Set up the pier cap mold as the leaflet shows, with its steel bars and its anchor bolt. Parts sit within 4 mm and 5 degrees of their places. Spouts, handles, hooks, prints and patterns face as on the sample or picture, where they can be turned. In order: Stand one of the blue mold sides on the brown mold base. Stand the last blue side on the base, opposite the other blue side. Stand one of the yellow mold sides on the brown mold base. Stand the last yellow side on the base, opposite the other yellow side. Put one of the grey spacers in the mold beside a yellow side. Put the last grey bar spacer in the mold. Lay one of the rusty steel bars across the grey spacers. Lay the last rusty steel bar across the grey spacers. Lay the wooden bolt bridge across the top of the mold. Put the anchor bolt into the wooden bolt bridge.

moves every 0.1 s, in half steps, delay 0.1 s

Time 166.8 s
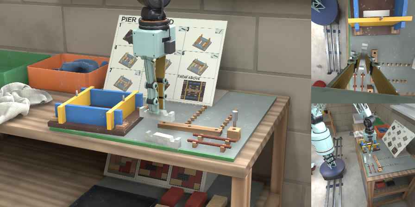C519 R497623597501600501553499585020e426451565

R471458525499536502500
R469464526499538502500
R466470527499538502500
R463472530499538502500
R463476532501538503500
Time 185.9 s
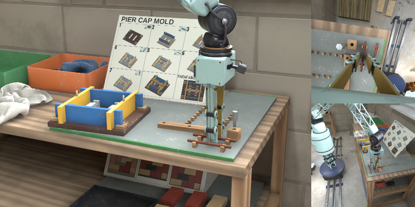C519 R539641578500600500457500410028e452481554

hold
hold
hold
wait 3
R498490499
R496478501
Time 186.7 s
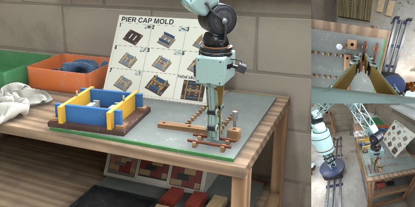C519 R539641578500600500457500410008e452481554

R488454505
R475438513
R452430525
R430436535499498502500
R414452540
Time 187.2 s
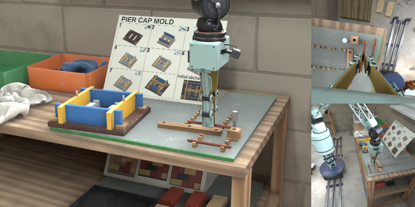C519 R534629580501600501457501410008e445470554

R407464544499496504500
R403478547
R401486549
R399492548501498504500
R399494548501496504500
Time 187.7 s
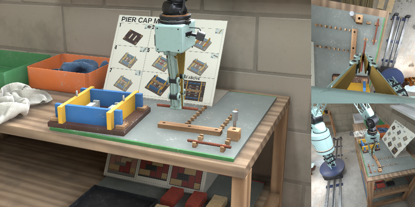C519 R510620592502600500459501409008e429454561

R402496547
R402498547499498504500
R401496549501496504500
R401496549
R401496549501498504500
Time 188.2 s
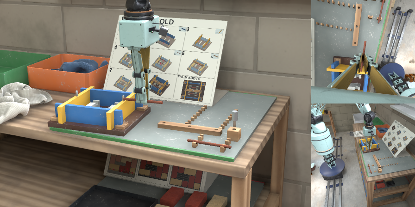C519 R484619605502600500462500408008e416444570

R401500549501498504500
R401502549501496504500
R404506545
R414512540501498503500
R430514535
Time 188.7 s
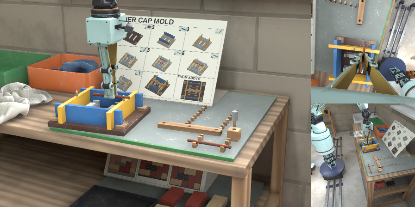C519 R458619617501600500464500407008e402438579

R452518525
R471520514
R488516505
R497508503
hold
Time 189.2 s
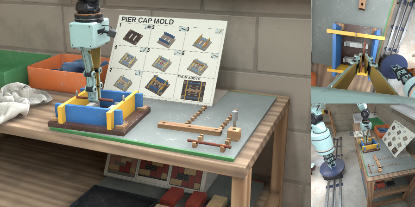C519 R447624623500600500464500407008e399438584

hold
hold
R500508500
R500518500
R500532500
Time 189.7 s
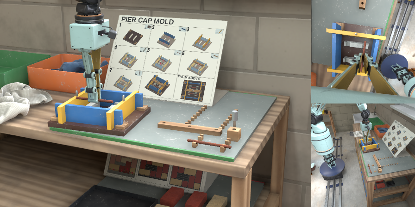C519 R447625623500600500464500407008e399439585

R500540500
R500538500
R500530500
R498518499
R500510500
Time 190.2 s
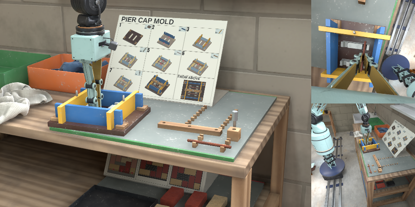C519 R447634623500600500464500407008e404444588

R500502500
hold
hold
R500500500500498500510
hold
hold
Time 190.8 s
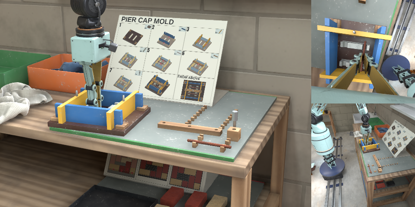C519 R447635623500600500465500406009e404445589

hold
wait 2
R500486500
R500470500
R503450499
R510440495500500500509
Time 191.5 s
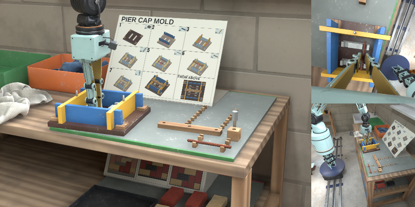C519 R447632623500600500465500406018e403443588

R534442479
R561456460499502502500
R584478447
R592490441497502501500
R597500438498504499500
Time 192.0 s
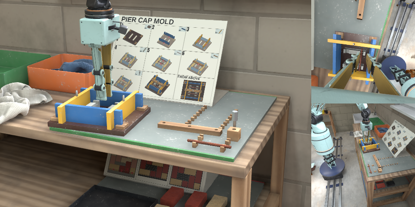C519 R458619616500600501464501407027e403437577

R599506439
R599512437499502497500
R599514439499502497500
R599514439499504496500
R597514438
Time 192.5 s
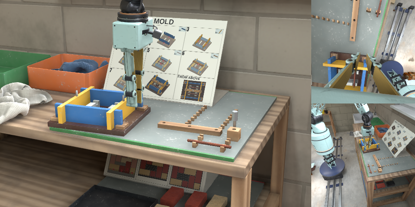C519 R483620600498600501462500407027e417444567

R597514438
R597516438497502497500
R599516439497504497500
R599518439499504496500
R597520438499504496500
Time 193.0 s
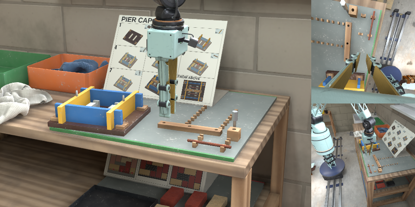C519 R508624584498600500460499408027e432454557

R594522439
R586528447
R571530455499502496500
R550530467
R529528480
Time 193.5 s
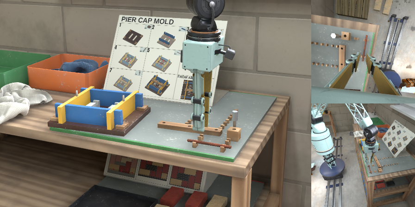C519 R530629570498600501458500409027e445468548

R513518492
R505512497
R500504500
hold
hold
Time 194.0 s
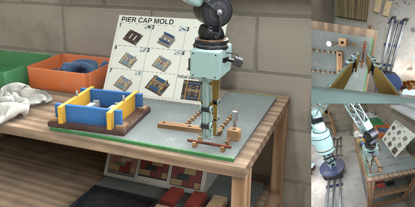C519 R534633567500600500457500410027e448471547

hold
R500510500
R500520500
R500530500
R500532500
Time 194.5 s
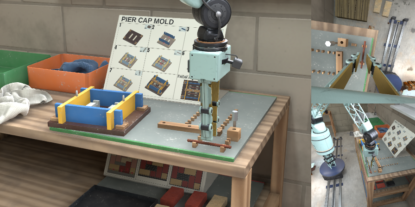C519 R534635567500600500457500410027e448472547

R500524500
R500516500
R500508500
hold
hold
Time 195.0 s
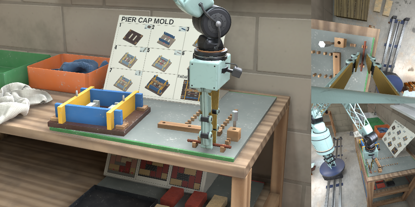C519 R534641567500600500457500410027e450476547

R500498500500500500473
hold
hold
hold
hold
